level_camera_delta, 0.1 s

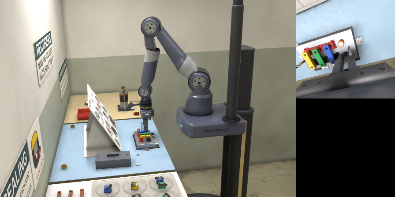R -31 721 1667, -1 100 0, -15 0 99, 14. Base. Camera 771, -1 31 95, 100 2 0

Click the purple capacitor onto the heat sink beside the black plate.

R500503500500500500486 B500500500
